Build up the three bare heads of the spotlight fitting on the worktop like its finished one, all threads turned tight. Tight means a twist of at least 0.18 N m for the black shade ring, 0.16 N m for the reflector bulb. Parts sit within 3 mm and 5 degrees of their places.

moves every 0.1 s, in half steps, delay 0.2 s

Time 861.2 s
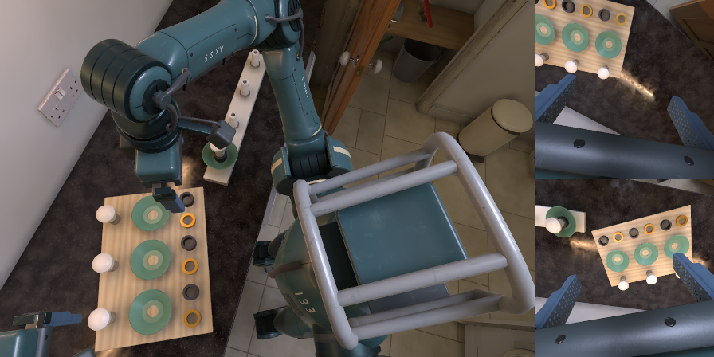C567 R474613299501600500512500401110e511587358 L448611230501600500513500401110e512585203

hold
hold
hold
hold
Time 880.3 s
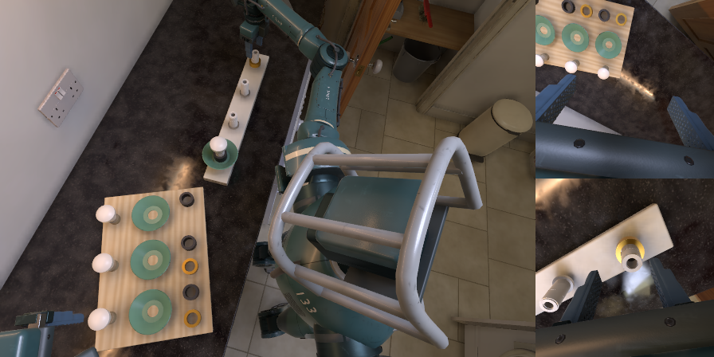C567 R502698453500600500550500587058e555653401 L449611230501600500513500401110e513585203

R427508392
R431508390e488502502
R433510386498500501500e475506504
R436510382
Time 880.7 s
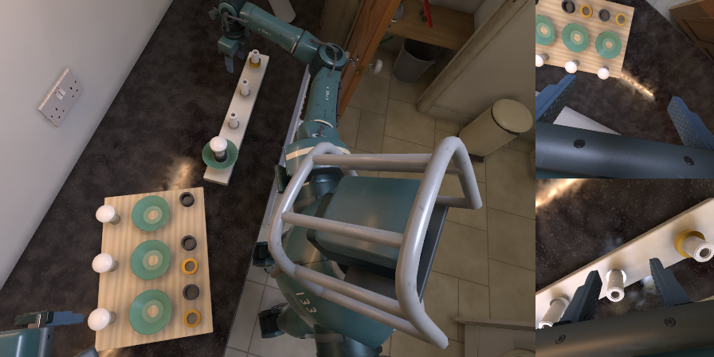C567 R488696436500600501550499587058e554653401 L449611230501600500513500401110e513585203

R441508379
R447508378499500503500
R451508376
R453508375496500502500
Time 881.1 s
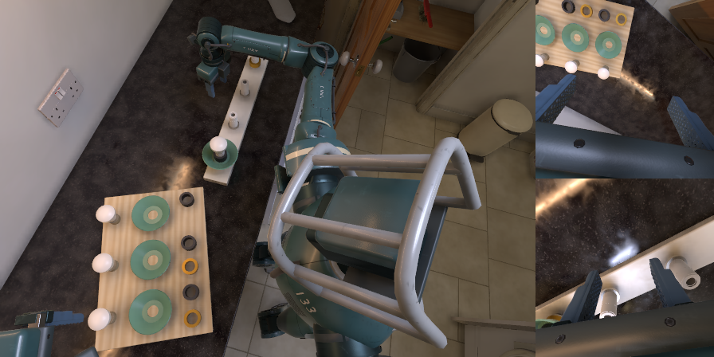C567 R474698408501600501550499587058e547653402 L449611230501600500513500401110e512585204

R458508373
R463508372
R469508371498500501500
R472508374
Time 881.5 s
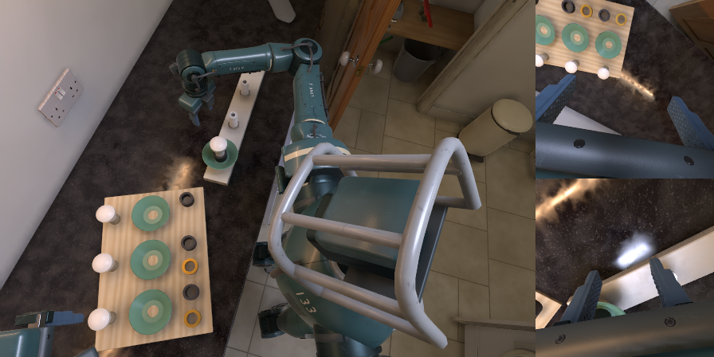C567 R464699381500600501550499587058e536652402 L449611230501600500513500401110e512585204

R477508374498500501500
R481508374e409492474 Le499500498
R486508373496500502500
R490506373
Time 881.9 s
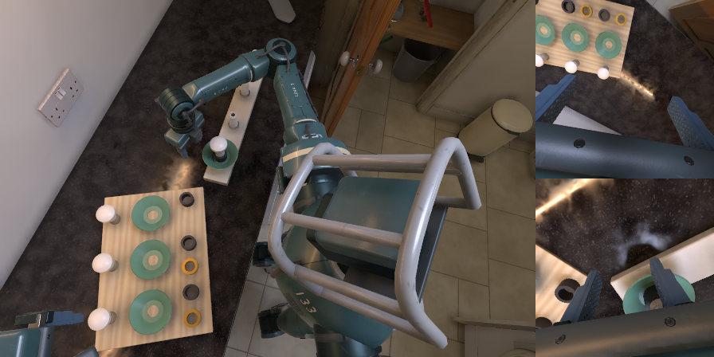C567 R459701355500600501550499587058e518651400 L449611230501600500513500401110e512585204

R496508375
R499506377497500499500
R503506380e409496433
R507508383e415492428 Le501500502
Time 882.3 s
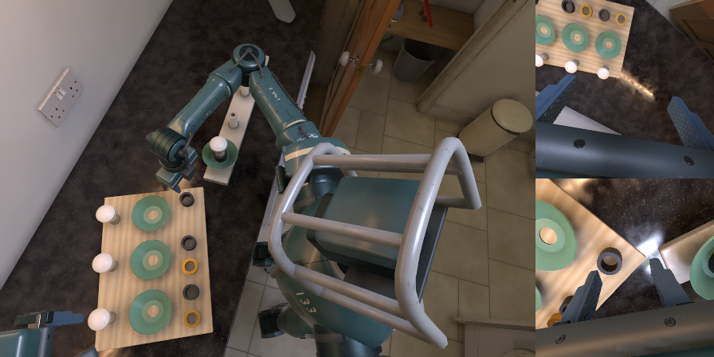C567 R457702331500600501550500587058e497650391 L449611230501600500513500401110e512585203

R510508385
R511506387497500499500
R513504390
R519508392
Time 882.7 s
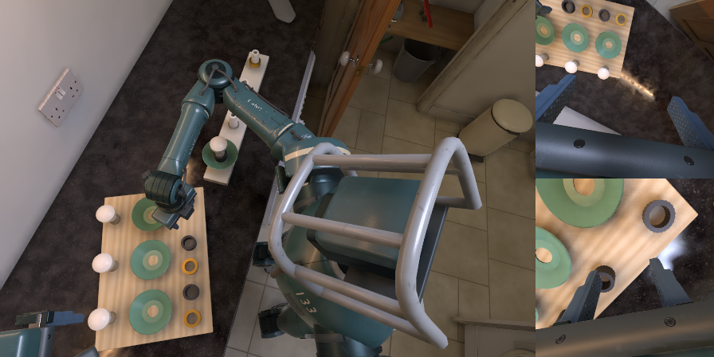C567 R458704304500600501550499587058e479649375 L449611230501600500513500401110e512585204

R519520405
R518532420
R510540451
R503538480e493512483
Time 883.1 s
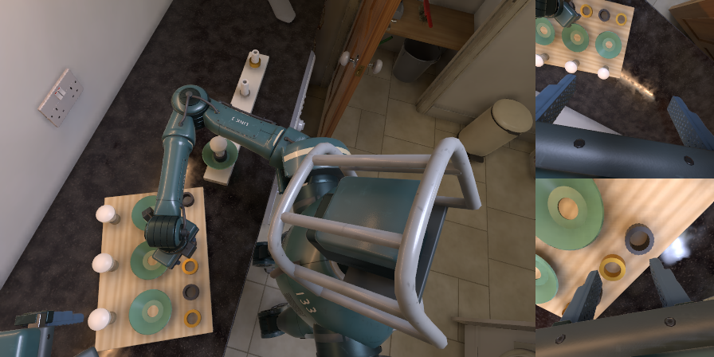C567 R461706281500600501550499587058e466650356 L449611230501600500513500401110e512585204

R501526497
R500508500498500501500
hold
hold
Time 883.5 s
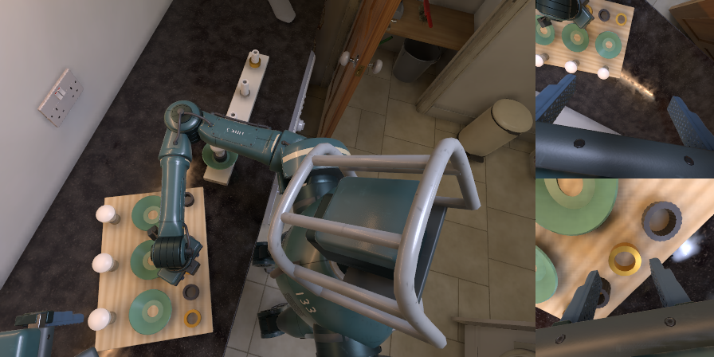C567 R463713275500600501550500587058e464653350 L449611230501600500513500401110e512585204

R501520502
R501540502
R501546502
R500538500
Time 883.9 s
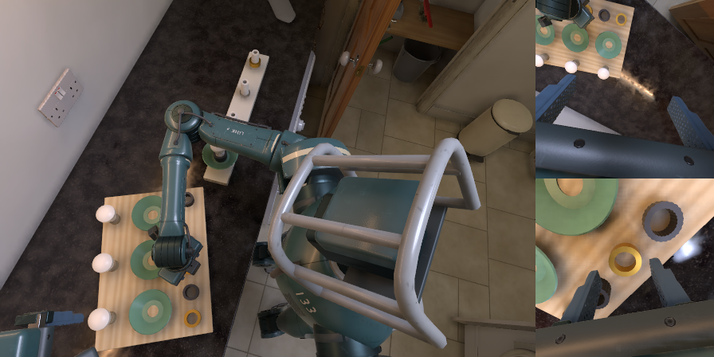C567 R463715275500600500550500587058e464654350 L449611230501600500513500401110e512585204

R500524500
hold
hold
R500500500500500500479
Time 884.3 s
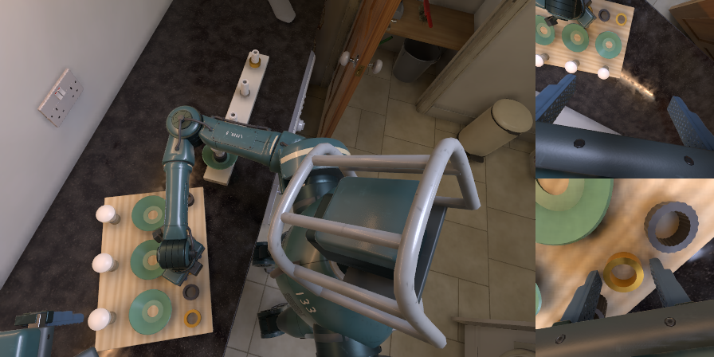C567 R463723275500600500550500587058e464658350 L449611230501600500513500401110e512585204

hold
hold
hold
hold
